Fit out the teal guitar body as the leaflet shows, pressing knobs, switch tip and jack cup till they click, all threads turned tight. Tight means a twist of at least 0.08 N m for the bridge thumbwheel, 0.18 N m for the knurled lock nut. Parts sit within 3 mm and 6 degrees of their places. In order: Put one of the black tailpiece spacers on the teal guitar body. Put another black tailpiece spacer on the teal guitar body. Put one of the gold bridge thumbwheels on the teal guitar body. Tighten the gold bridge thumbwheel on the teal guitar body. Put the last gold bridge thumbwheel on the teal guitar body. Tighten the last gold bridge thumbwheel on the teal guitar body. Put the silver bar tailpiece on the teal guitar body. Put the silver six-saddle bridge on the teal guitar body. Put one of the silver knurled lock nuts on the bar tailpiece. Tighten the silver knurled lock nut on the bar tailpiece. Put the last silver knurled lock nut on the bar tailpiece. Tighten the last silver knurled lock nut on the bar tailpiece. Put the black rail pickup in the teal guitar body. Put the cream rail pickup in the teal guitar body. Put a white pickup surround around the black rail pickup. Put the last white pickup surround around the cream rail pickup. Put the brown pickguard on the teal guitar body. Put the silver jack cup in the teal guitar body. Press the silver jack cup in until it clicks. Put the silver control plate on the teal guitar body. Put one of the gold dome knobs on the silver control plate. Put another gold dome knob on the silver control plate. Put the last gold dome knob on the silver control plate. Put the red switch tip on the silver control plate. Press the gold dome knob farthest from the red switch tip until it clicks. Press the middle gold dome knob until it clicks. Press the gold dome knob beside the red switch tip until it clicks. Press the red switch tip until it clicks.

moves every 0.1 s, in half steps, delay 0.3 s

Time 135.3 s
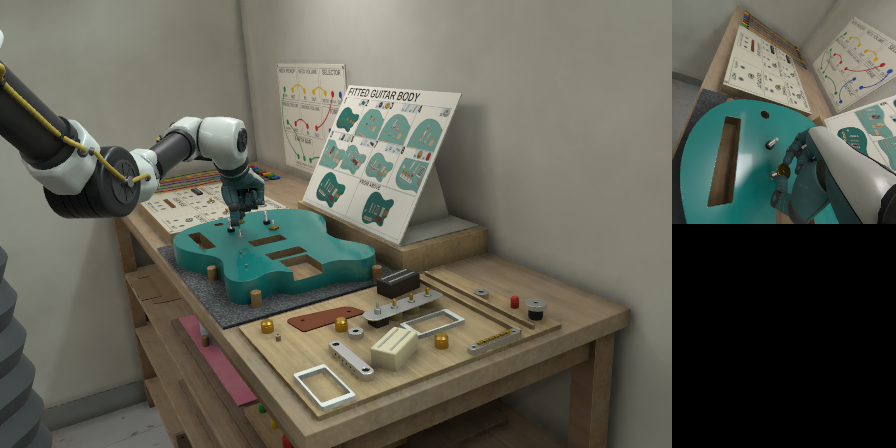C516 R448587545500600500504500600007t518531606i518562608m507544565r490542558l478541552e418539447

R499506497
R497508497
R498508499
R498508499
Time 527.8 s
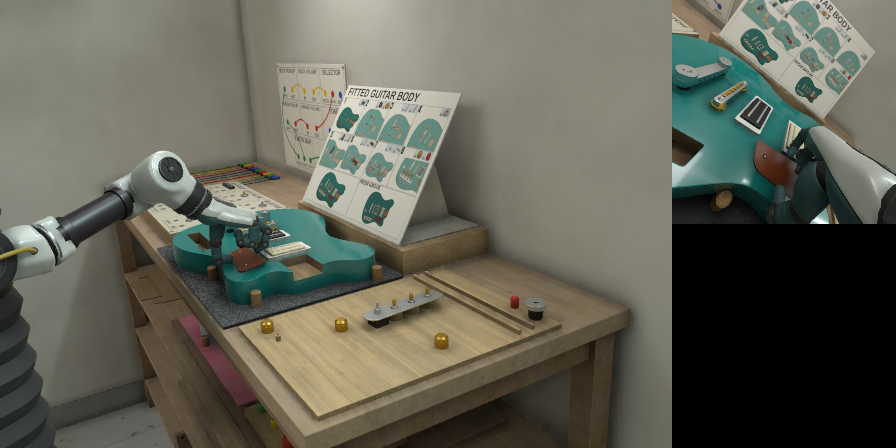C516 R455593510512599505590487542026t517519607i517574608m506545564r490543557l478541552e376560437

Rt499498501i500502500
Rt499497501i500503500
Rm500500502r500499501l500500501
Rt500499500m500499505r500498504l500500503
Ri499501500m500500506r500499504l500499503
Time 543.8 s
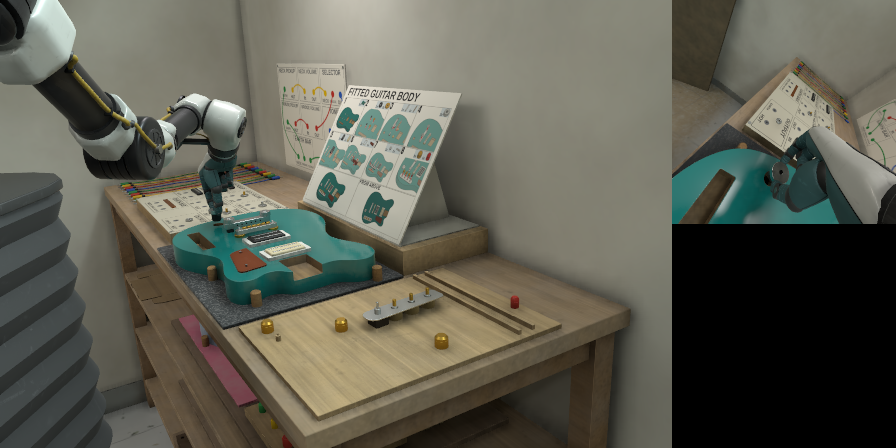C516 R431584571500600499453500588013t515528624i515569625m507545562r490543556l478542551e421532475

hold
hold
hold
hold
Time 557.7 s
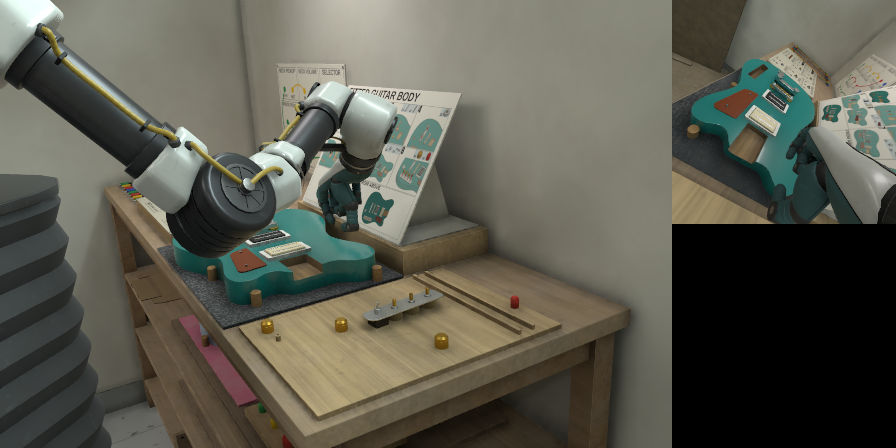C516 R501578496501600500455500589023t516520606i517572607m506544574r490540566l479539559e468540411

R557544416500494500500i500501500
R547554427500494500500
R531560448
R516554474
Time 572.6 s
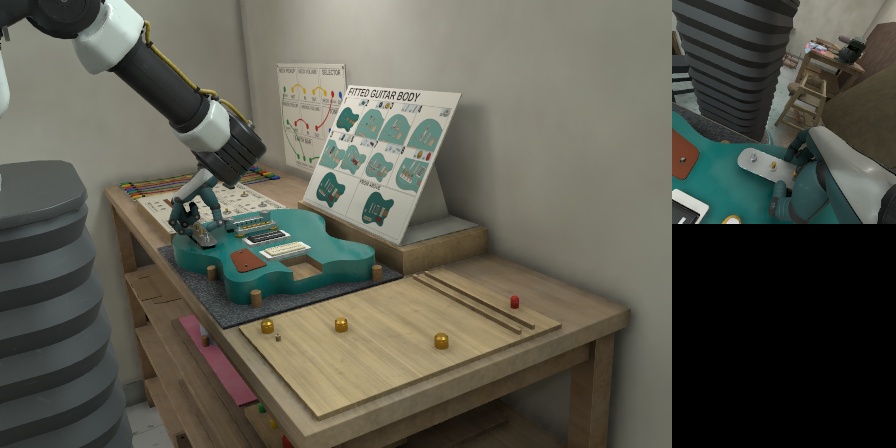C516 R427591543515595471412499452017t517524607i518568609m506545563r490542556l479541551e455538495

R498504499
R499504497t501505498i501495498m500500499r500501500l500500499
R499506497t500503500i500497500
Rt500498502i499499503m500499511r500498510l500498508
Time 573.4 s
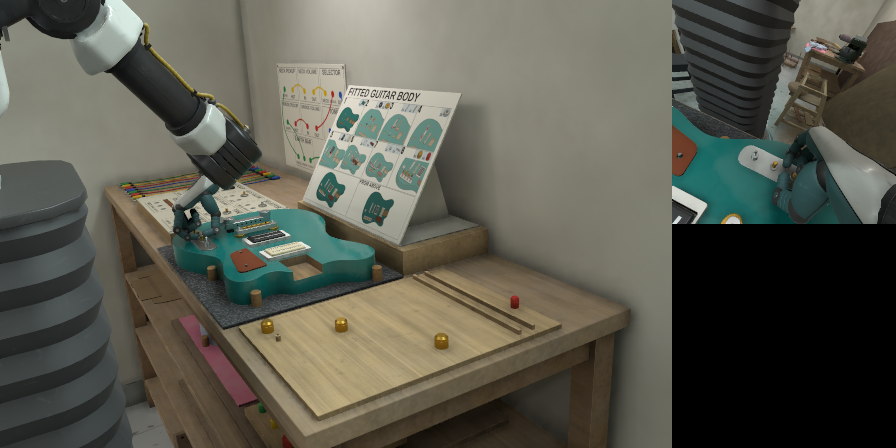C516 R427594543515595471412499452002t518533605i519557607m506543568r490541561l478540555e454540495

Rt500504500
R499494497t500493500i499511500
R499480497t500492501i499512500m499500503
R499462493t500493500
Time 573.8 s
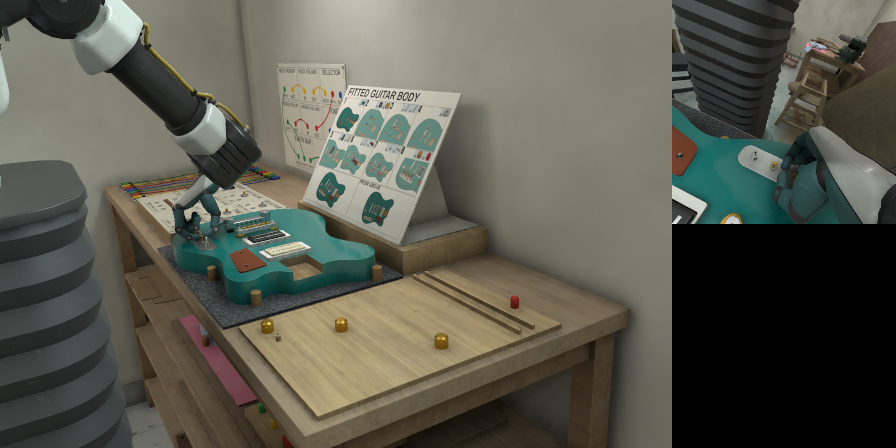C516 R427594543515595471412499452000t518536607i519554608m507543572r490540566l478539559e454540495

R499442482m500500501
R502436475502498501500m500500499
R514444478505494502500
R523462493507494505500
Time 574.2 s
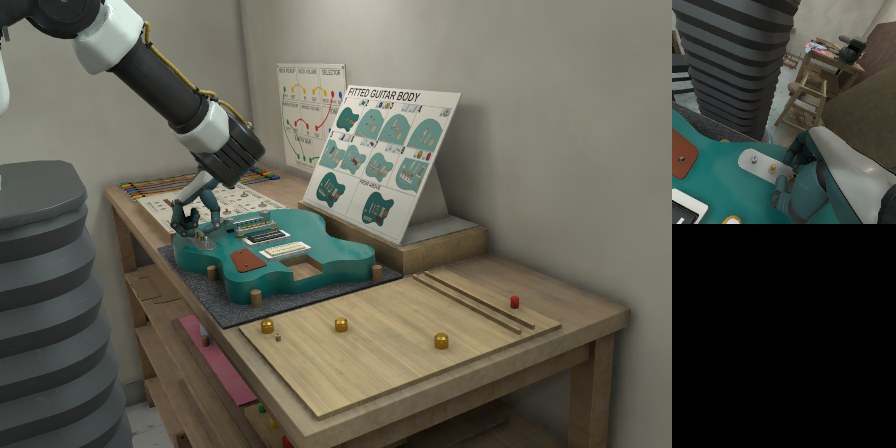C516 R427589542515595471412500452008t518530607i518564608m506543575r490540566l478539559e459537494

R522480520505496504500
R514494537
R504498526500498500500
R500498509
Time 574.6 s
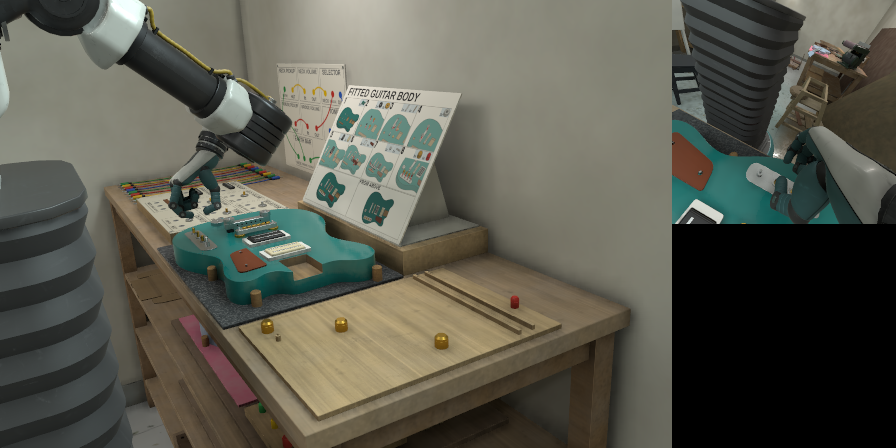C516 R430580539515596475414500449009t518530607i518564608m506543574r490540566l478539559e468530493

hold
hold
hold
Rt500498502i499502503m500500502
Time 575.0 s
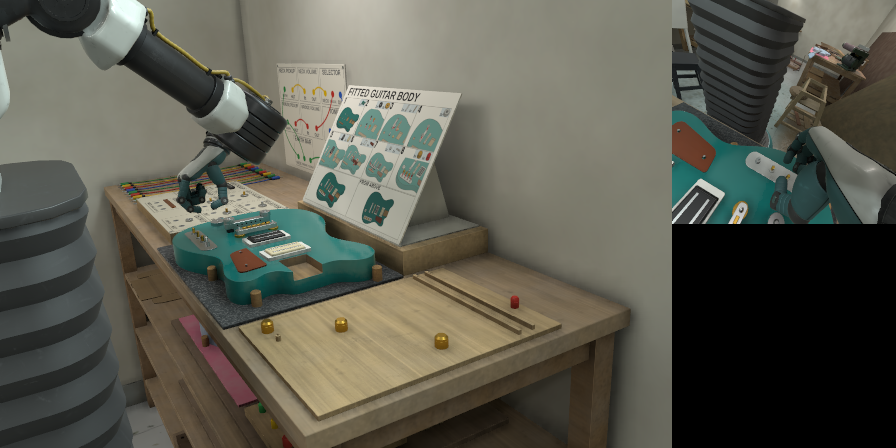C516 R432579545514596476415499448009t518530607i518564608m506543574r490540566l478539559e465530496

Rt500490511i499512513m500502516
Rt500475517i500527517m499517537
Rt498465514i505535511m499548546
Rt498469506i506525504m501552534
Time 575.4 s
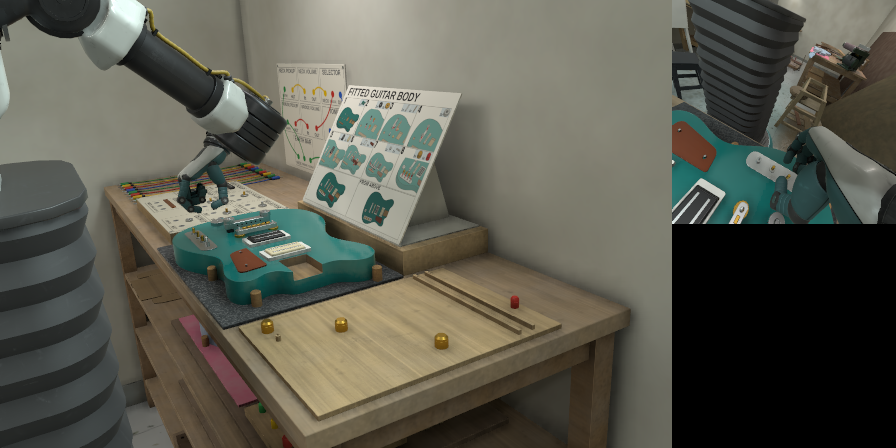C516 R432579545514596476415500448010t518529607i518565609m506543574r490540566l478539559e465530496

Rt498482499i505511500m502546513
Ri503505499m501523501
hold
hold
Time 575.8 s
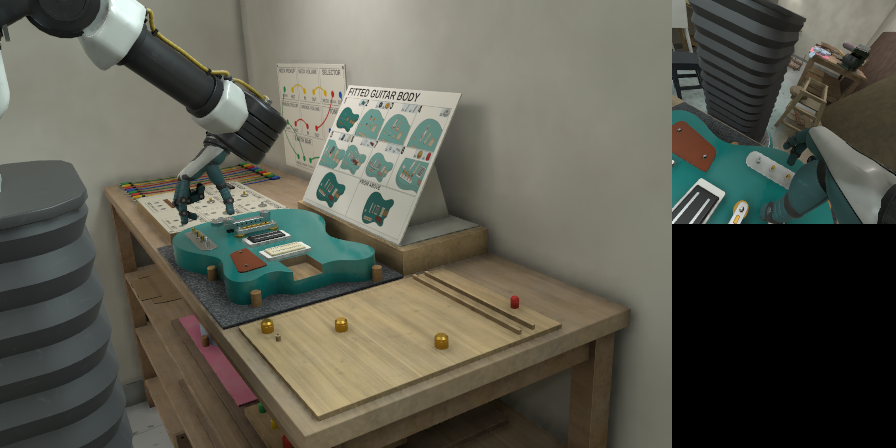C516 R432579545514596476415500448090t516492624i522602625m506590626r490540566l478539559e465530496

Rm500501500
hold
hold
B498501496
B492504485
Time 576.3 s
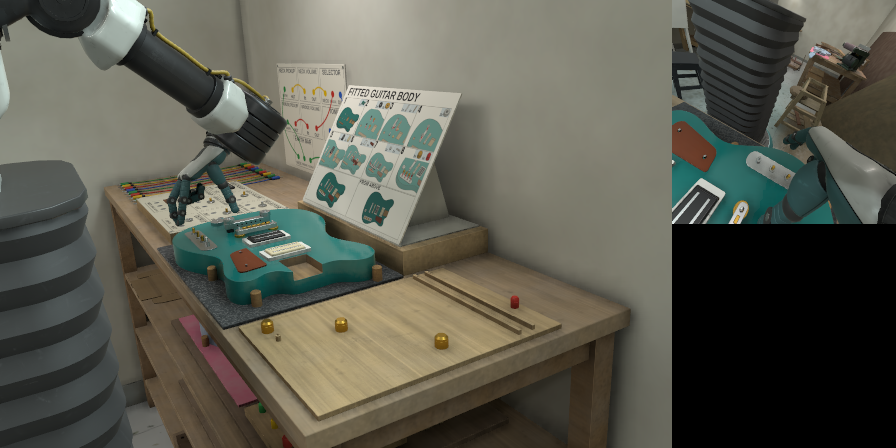C516 R432579545514596476415500448096t515488623i524606624m506606625r490540566l478539559e465530496

B484509470
B477513457
B470517445
B466520436
B463522430
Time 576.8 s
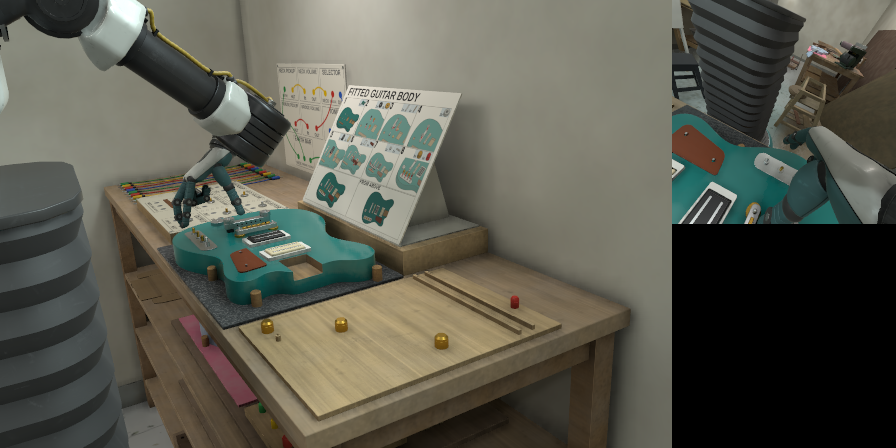C516 R437580540513596475412499452096t515488623i524606624m506606625r490540566l478539559e468530488

B463522428
B463522428
B465521432
B468519438
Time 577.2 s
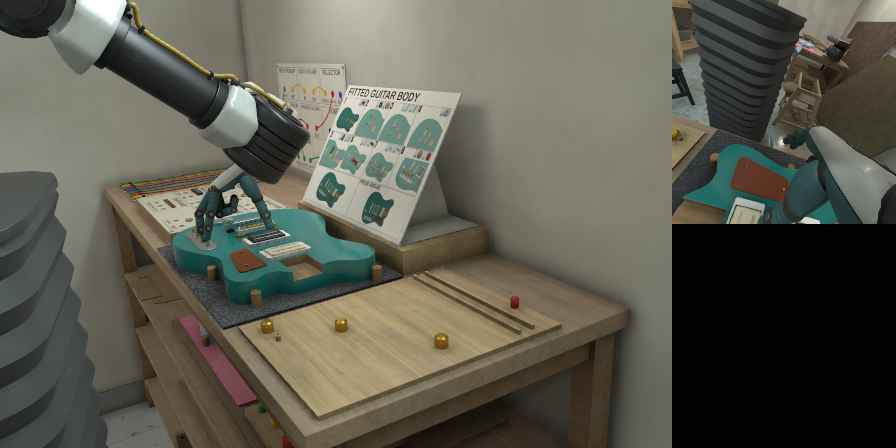C516 R455579509508596474405500469096t515488623i524606624m506606625r490540566l478539559e476530454

B473516449
B479512461
B487507475
hold
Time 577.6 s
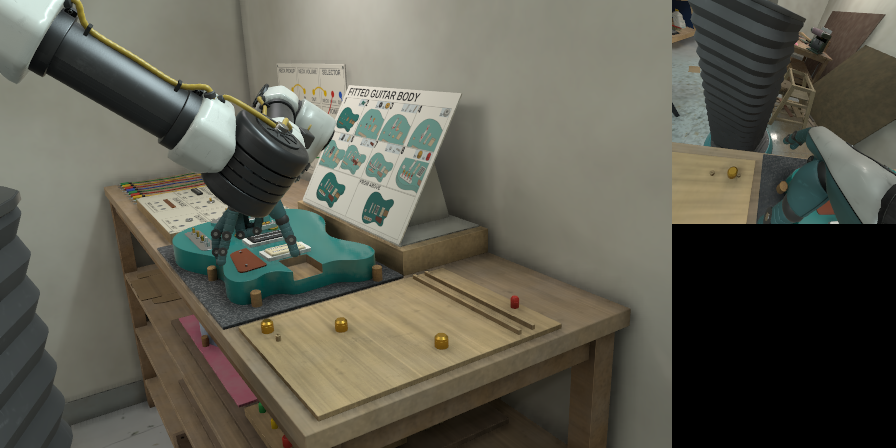C516 R468579470502596473400500491096t515488623i524606624m506606625r490540566l478539559e476530409

hold
hold
hold
hold
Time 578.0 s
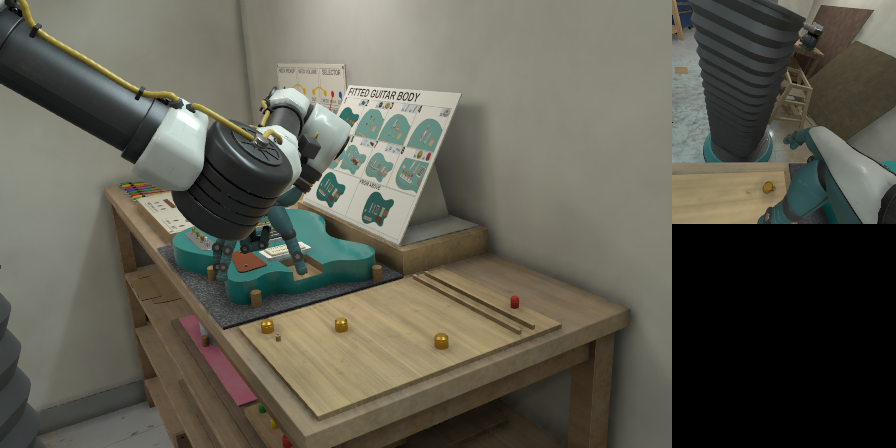C516 R470579459501596473400500497096t515488623i524606624m506606625r490540566l478539559e474531402

hold
hold
hold
hold
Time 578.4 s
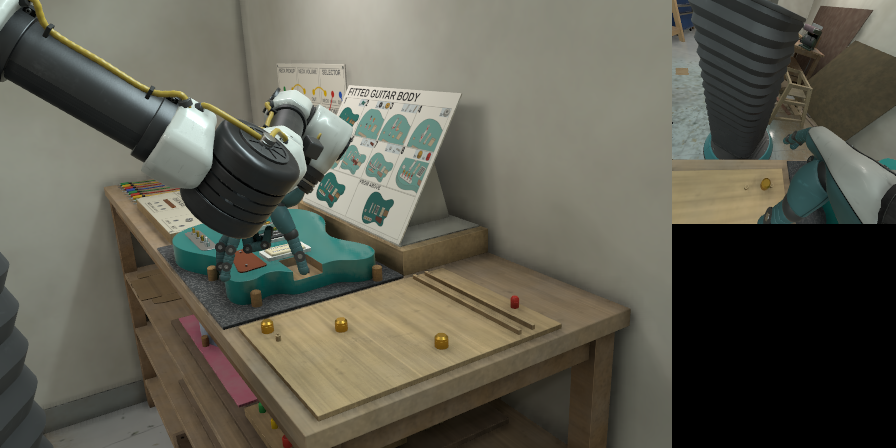C516 R471579460500596472400499497096t515488623i524606624m506606625r490540566l478539559e475530401

hold
hold
hold
hold
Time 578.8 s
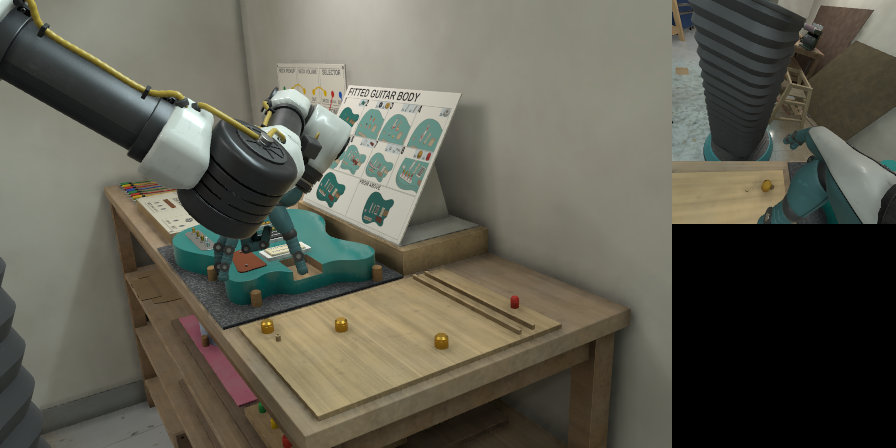C516 R470579460501596472400500497096t515488623i524606624m506606625r490540566l478539559e475530401

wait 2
R503494497502498501500t500517501i500485501m500488500
R511492496504496500500
R519490495507494499500t500515501i500487500m500488500
R527492494509492500500t500513500i500489500m500488500
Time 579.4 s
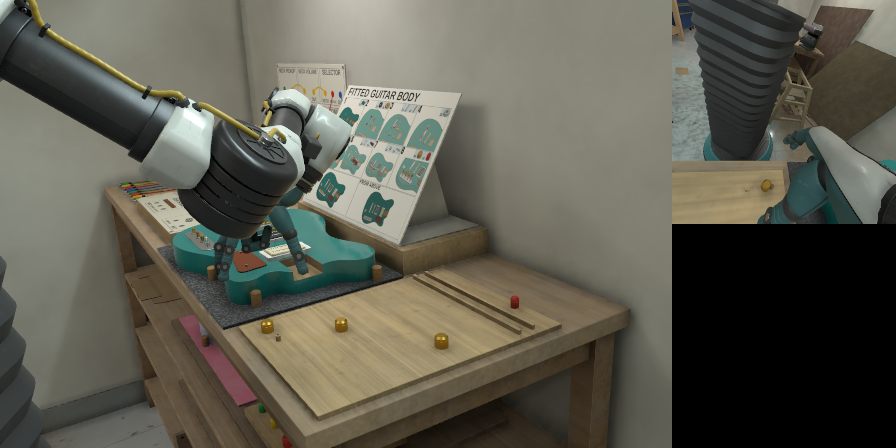C516 R470579460500596472400499496096t515489623i524605624m506606625r490540566l478539559e475530401

R536494492511490500500t500515500i500488500m500488500
R541496492513488501500t500514500i500488500m500488500
R543498491513486501500t500511500i500488500m500488500
R543502491513486501500t500509500i500488500m500488500
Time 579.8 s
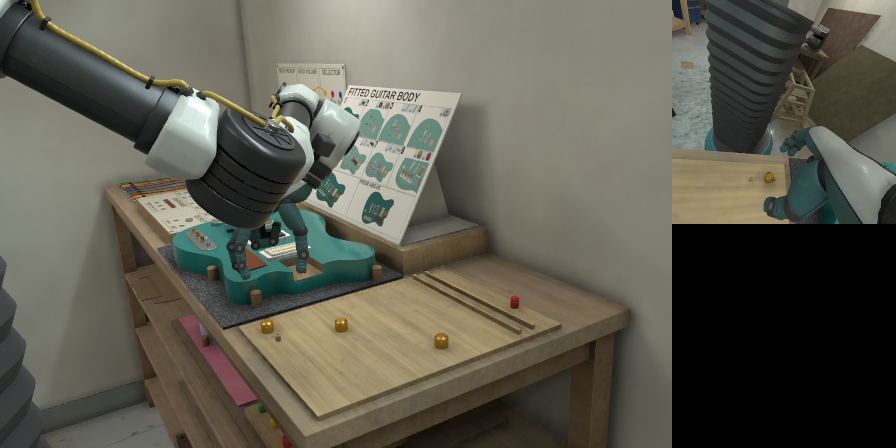C516 R475578459502597478400500491062t515510624i524586625m506589625r490540566l478539559e477527400

R543506491513486501500t500508500i500489500m500488500
R542510490513488501500t500502500i500494500m500493500
R542514490513488501500t500503500i500497500m500495500
R542520490512488503500t500501499i500498499m500499499
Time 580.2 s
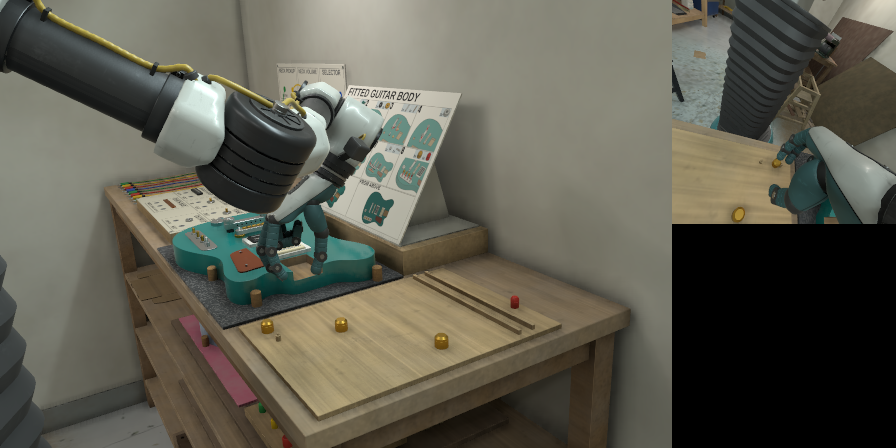C516 R485579458502599487402500482033t515524624i524570626m506573625r490540566l478539559e480523399

R536528492510488502500t500507498i499496499m500497499r500500499l501500499
R528534495508490501500t500502500i500499500m500499500r500499500l501500500
R517536496506494501500t500506499i500497500m500497500r500500499l501500499
R508532497504496500500t501509498i500495499m500495499r500500497l500500497
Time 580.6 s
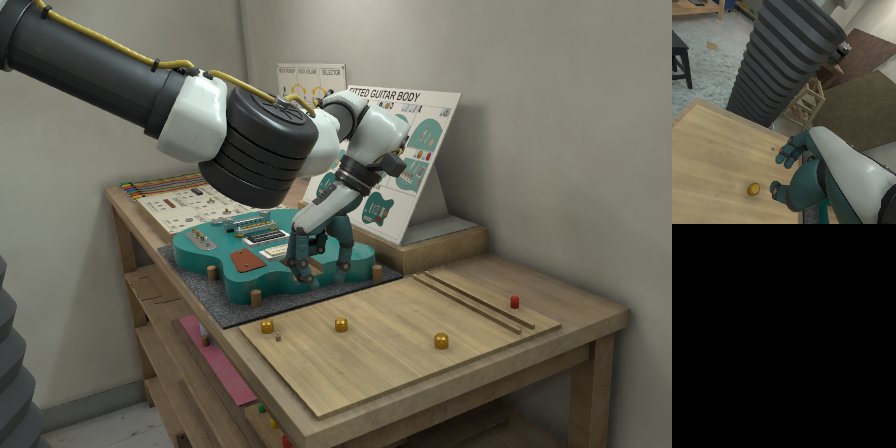C516 R494583456500600496404499473023t515528624i524565625m506567625r490540566l478539559e481522399

R501526498t500498500i500502500m500499500r500500501l500500501
R498520499t499495502
Rt499493502r500500502l500500502
R498500499
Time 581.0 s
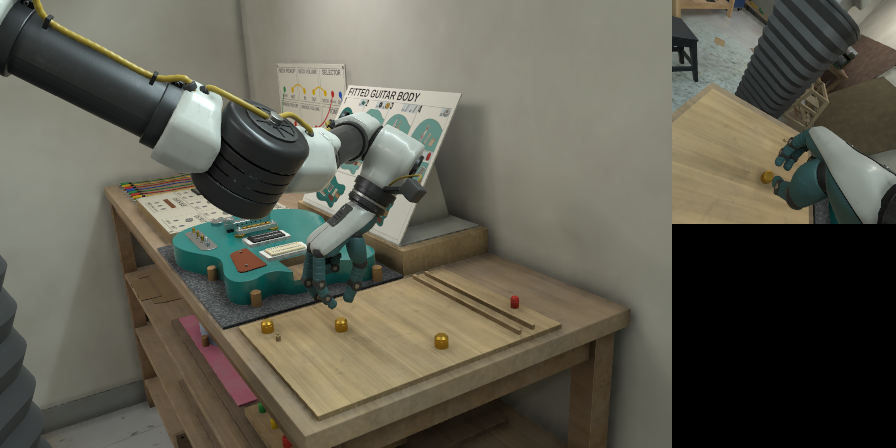C516 R498592456500600500405500469011t516535622i523561624m506563624r490540564l479539557e477527403

hold
hold
hold
hold
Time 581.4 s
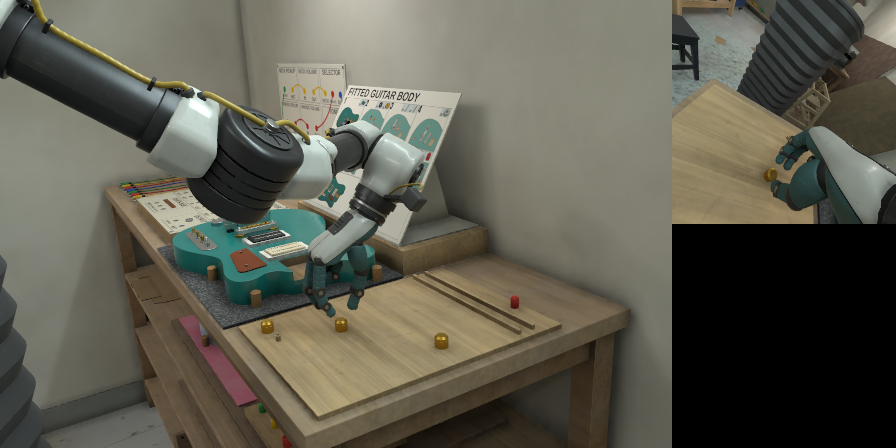C516 R498593456500600500405500469021t515529624i524565625m506565625r490540566l479539559e476527404

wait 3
R497510497
R496524494
R495528496
R496522498
R497510501
hold
hold
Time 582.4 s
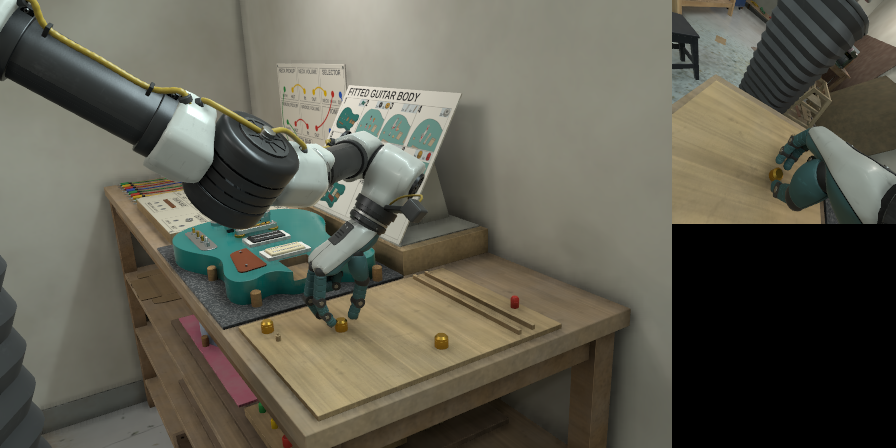C516 R498598455500600500405500469021t515529624i524565625m506565625r490540566l479539559e474529406

hold
hold
hold
hold
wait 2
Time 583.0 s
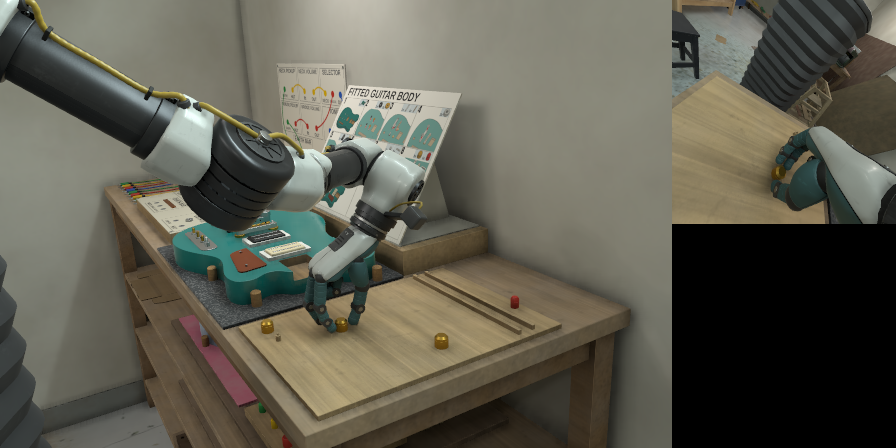C516 R498599456500600500405500469021t515529624i524565625m506565625r490540566l479539559e473530407

Rt500506500i500496500m500496500
hold
Ri500496500m500496500
Rt500500499i500496500m500496500
Rt501504499i500499500m500499500
Rt501512496i499496498m500497498r500501498l500500498
Rt502519494i499494498m500495497r500500497
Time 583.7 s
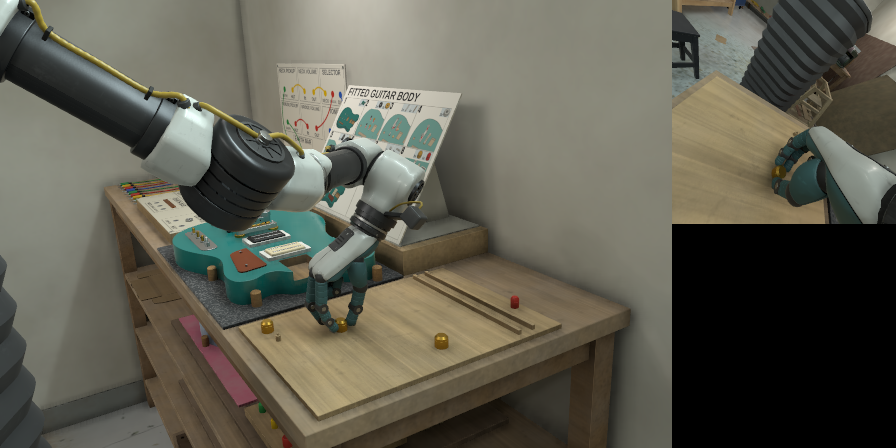C516 R498599456500600500405500469014t515533625i524562625m506561625r490540566l479539559e473530407

Ri499493497m500493496r500500497l501500497
R496486498t501515495r500500497
R496468500500502500500t501513496i498491497m500492497r500500497l501501498
R486452511500510500500r500500497l500500498
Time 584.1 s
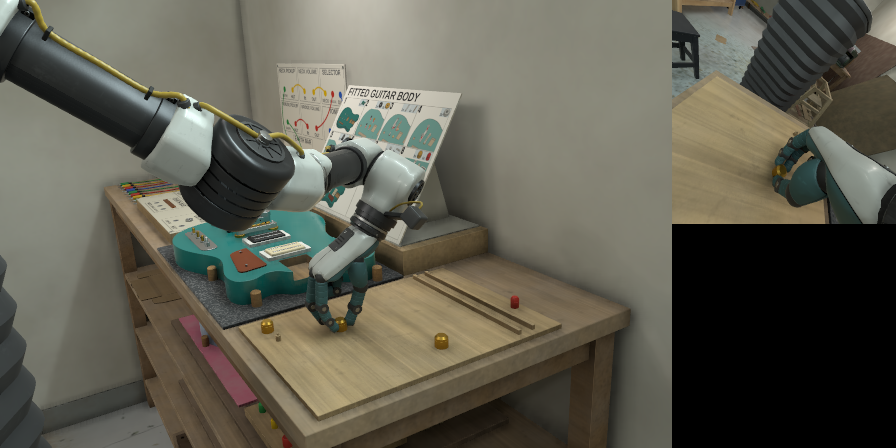C516 R498599456500600500405500469010t515536623i524562625m506561625r490540564l479539557e473530407

R470442533500522500500t501514495r500500497l500500498
R456446551500532500500
R451456562500536500500i499493498r500501497l500501498
R448470564500538500500
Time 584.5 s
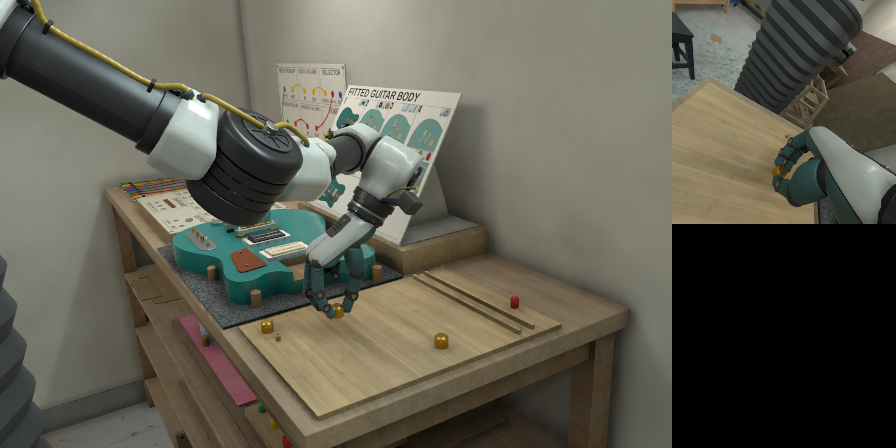C516 R495592459500600500403500476010t515535624i524561625m506560625r490540560l479540554e477527403

R447476566500540500500
R447480566502540501500i498492497r500501499l500501498
R448484564502540501500
R448486563500540500500
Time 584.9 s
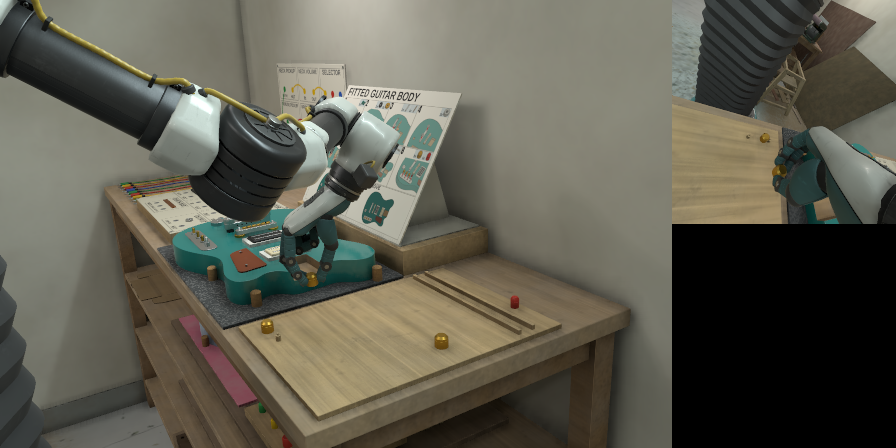C516 R487585470501600499400501499009t515536623i524561625m506560625r490541558l479541553e477527403

R448488563500540500500m500494497r499501499
R448488564502540501500
R450490563502538501500
R450490563500538500500
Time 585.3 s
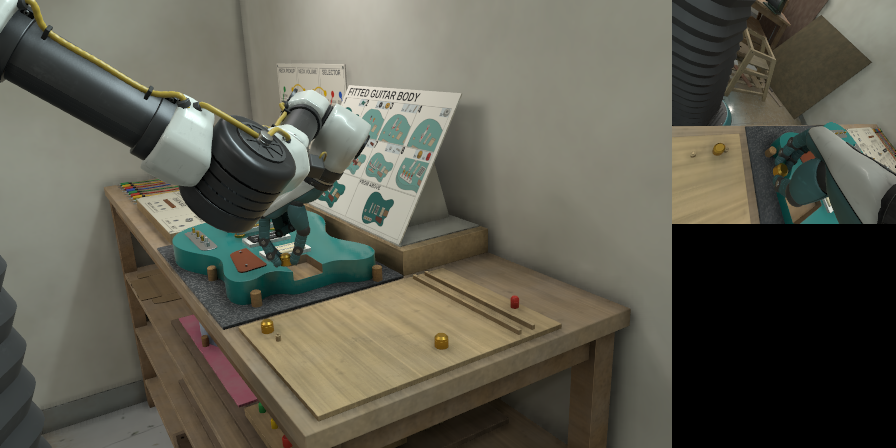C516 R476583484500600499404501528009t515536623i524561625m506559624r490542557l478542551e474530406

R448492563500540500500
R448492563501540498500
R448494563501540498500
R448492564501538498500
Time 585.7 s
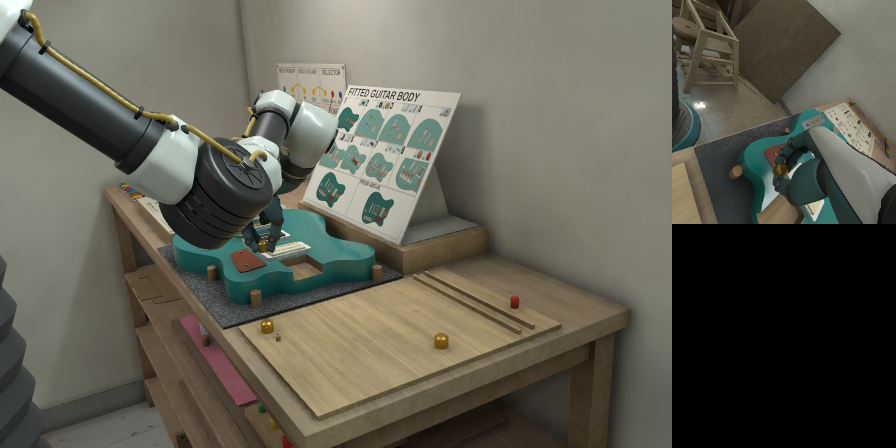C516 R464581499500600499418500557009t515536623i524562625m506559624r490542556l478542551e464538412

R448494564502538501500
R448494563502540501500
R448496563501540498500
R449496561501538498500
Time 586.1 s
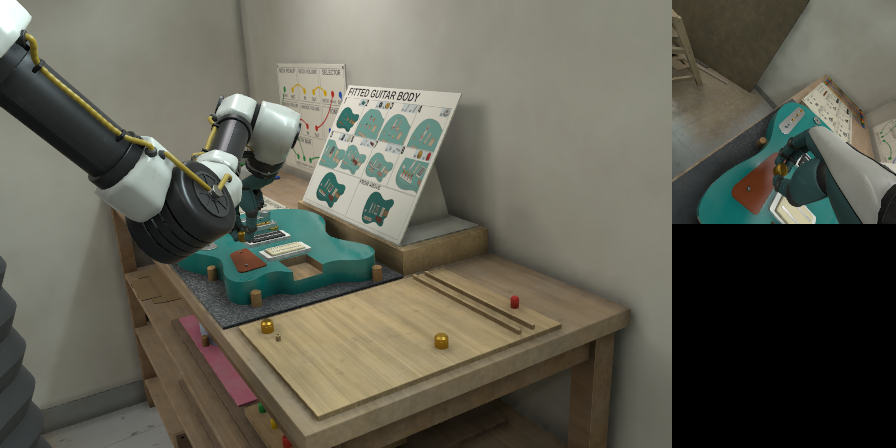C516 R454580513500600499437500578009t515536623i524562625m506559624r490542556l478542551e451544420

R448496563501538498500
R449498561500540500500
R448498563500540500500
R450498563501540498500
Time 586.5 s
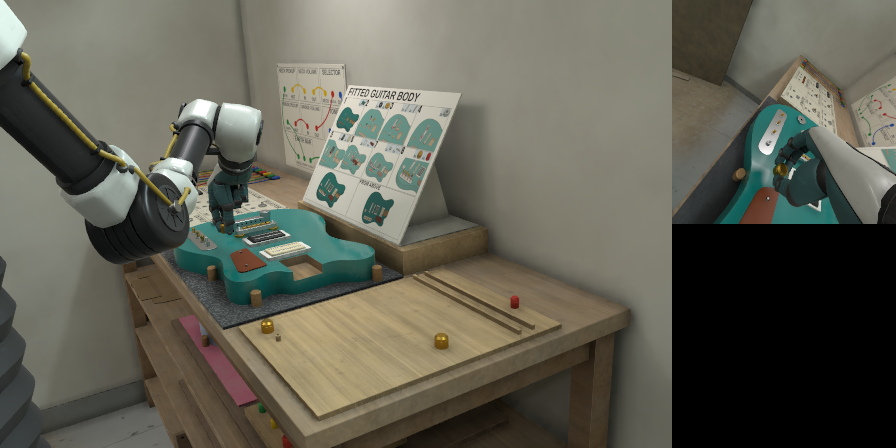C516 R445580524499600500459500591009t515536623i524562625m506559624r490542556l478542551e438547427

R448498563501540498500
R448500563501538498500
R448502563501538498500
R453504558501536498500
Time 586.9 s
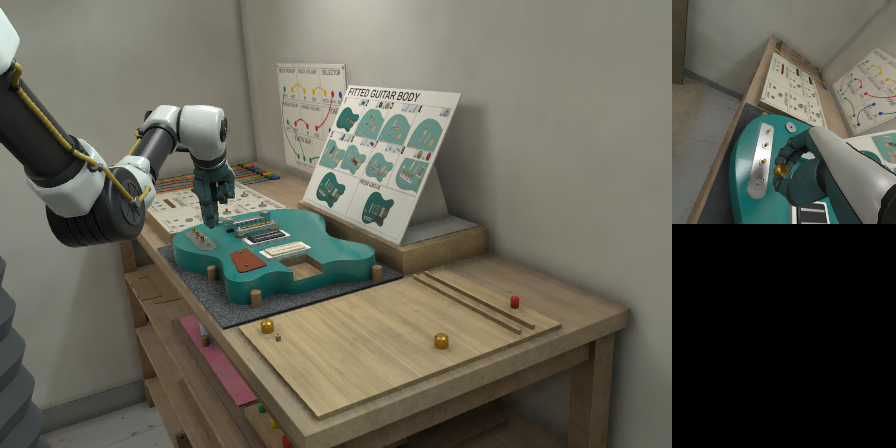C516 R434581538499600499487501599009t515536623i524562625m506559624r490542556l478542551e422545437

R458508551501534498500
R470508533501524498500
R485504515
R497498501
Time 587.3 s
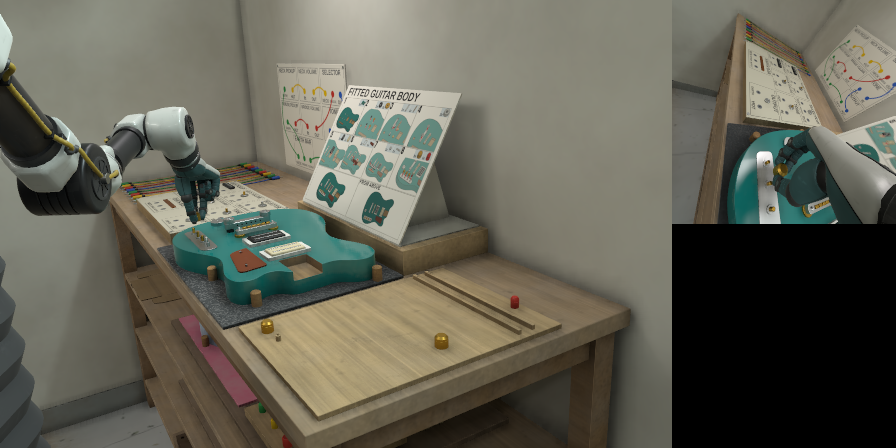C516 R424582551499600499513501599009t515536623i524562625m506559624r490542556l478542551e409537447

hold
hold
hold
Rt500513496i498491497m499495498r500501499
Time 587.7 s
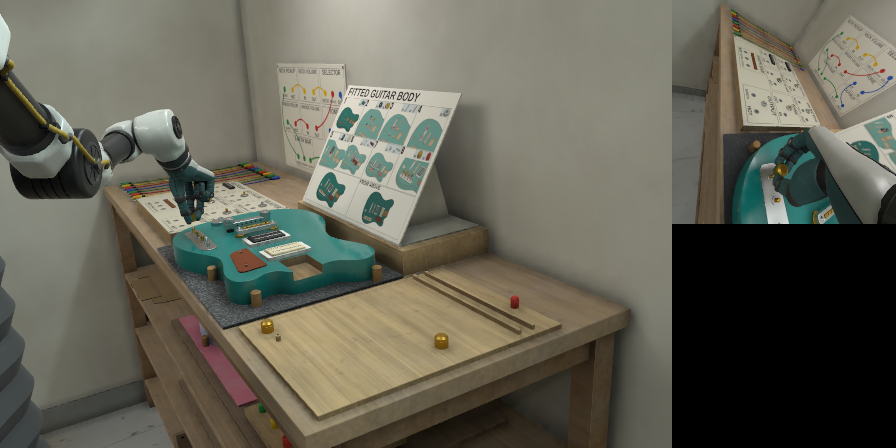C516 R421583554500600500521500598009t515536623i524562625m506559624r490542556l478542551e406532451

hold
hold
hold
R497498497
hold
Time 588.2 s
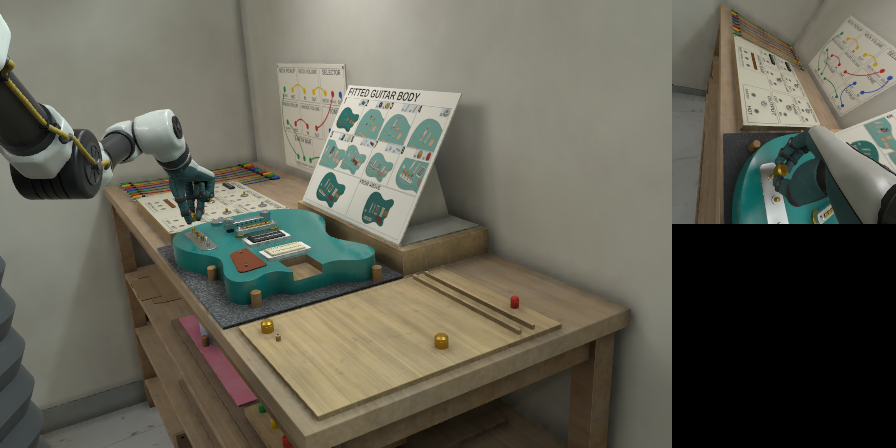C516 R421583554500600500521500598009t515536624i524561625m505559624r490543556l478542551e406532451

R496502498
R496504498
R498506499
R498506499
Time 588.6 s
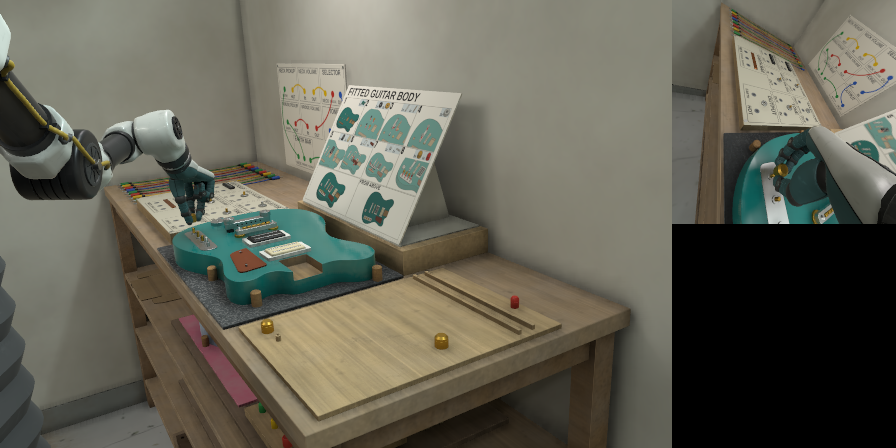C516 R421583554500600500521500598009t514536624i523561625m505559624r490543556l478542551e406533451

R499506497
R499508497
R499508497
R498506499
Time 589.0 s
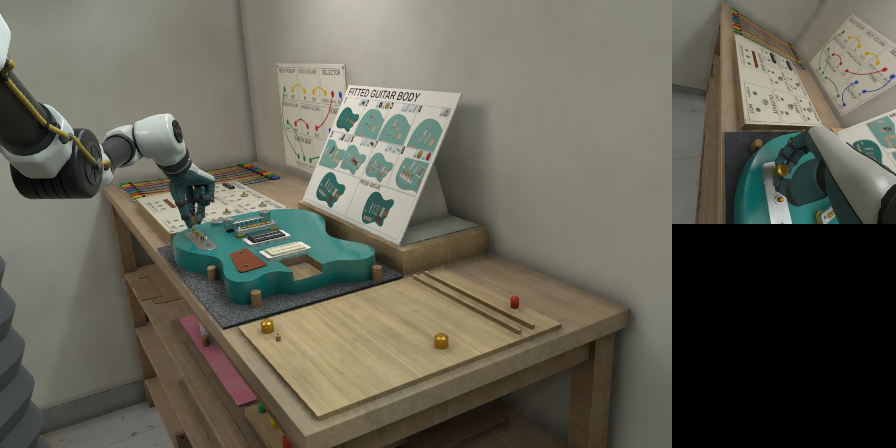C516 R421585554500600500521500598009t514536624i523561625m505559624r490543556l478542551e406532451

R497496497
hold
hold
hold
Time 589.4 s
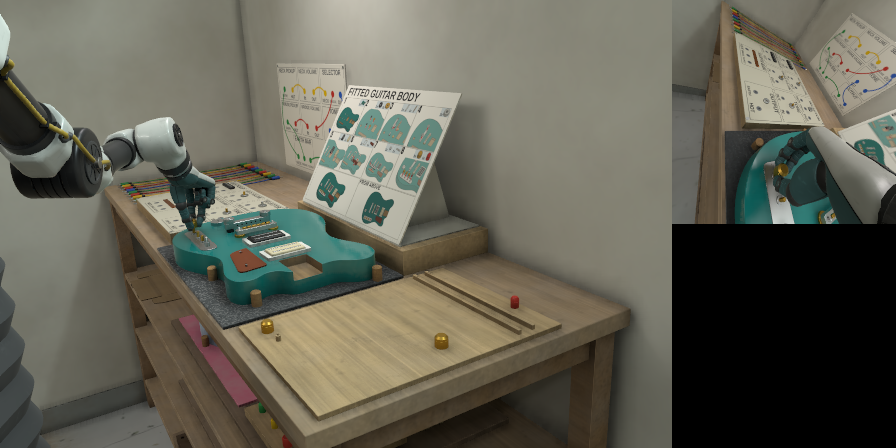C516 R421586554500600500521500598009t514536624i523561625m505559624r490543556l478542551e406532452

hold
hold
R499498497
R499500497502500501500
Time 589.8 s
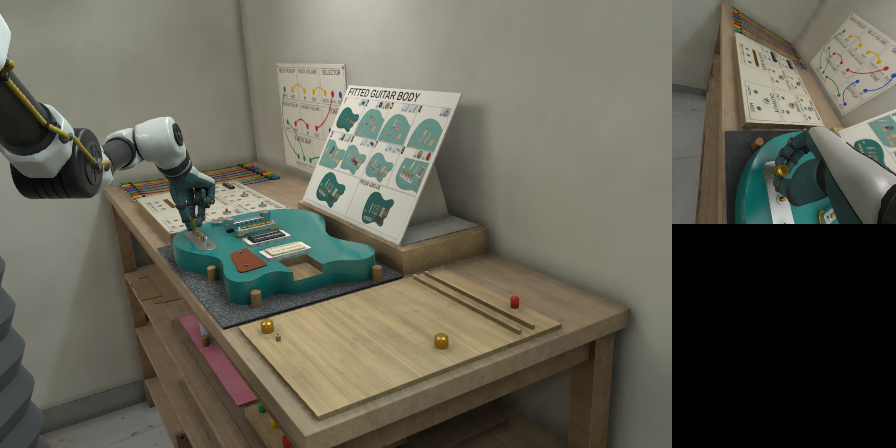C516 R421586554500600500521500598009t514536624i523561625m505559624r490543556l478542551e406532451

R499502497
R499504497
R499506497
R499508497
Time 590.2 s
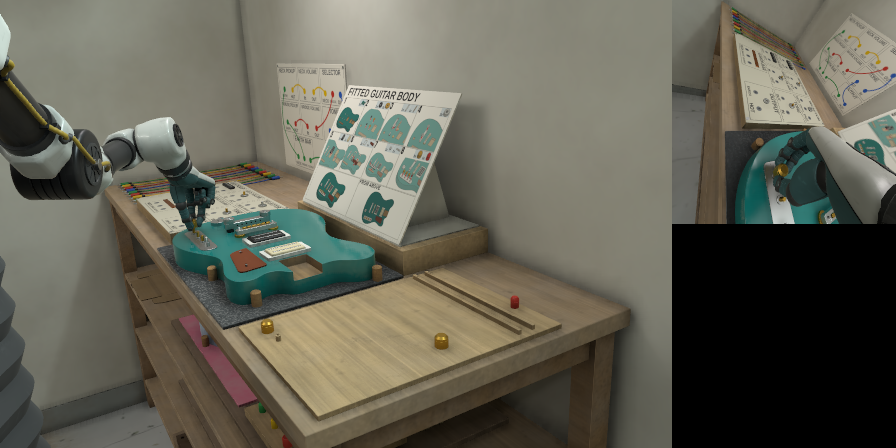C516 R421586554500600501521499598009t514536624i523561625m505559624r490543556l478542551e406533451

R499496497
hold
hold
hold
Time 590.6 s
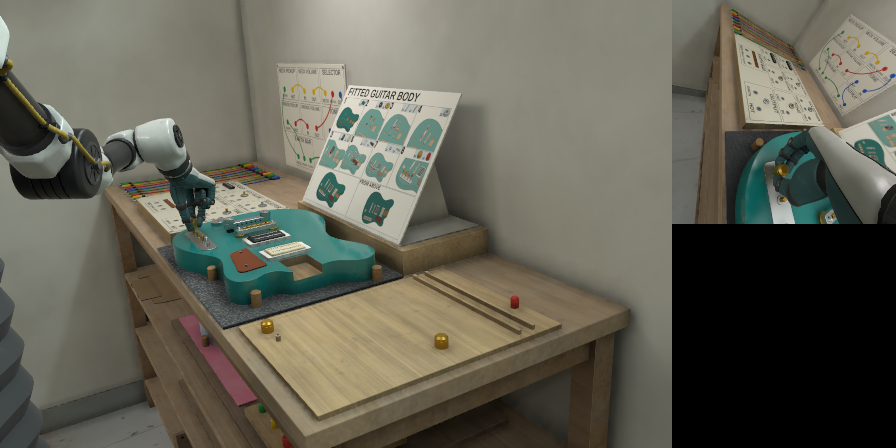C516 R421587554500600501521499598009t514536624i523561625m505559624r490543556l478542551e406532451

hold
hold
R497496497
R497492497
